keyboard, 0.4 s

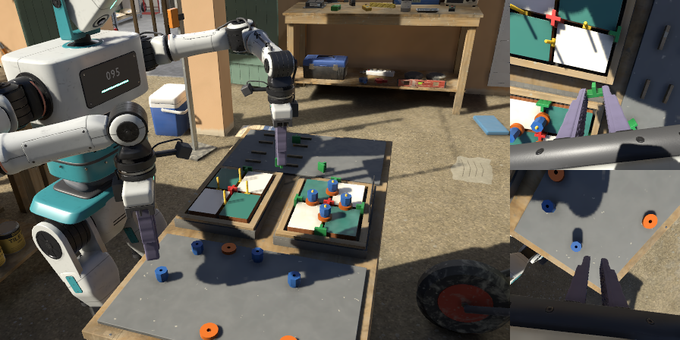R -221 533 670, 0 100 0, 19 0 -98, 18. L 47 557 1075, 0 100 1, -5 -1 100, 27. Camera 659, -2 48 88, 100 4 0

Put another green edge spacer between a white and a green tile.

L> a45 f20 s73 e17 x26
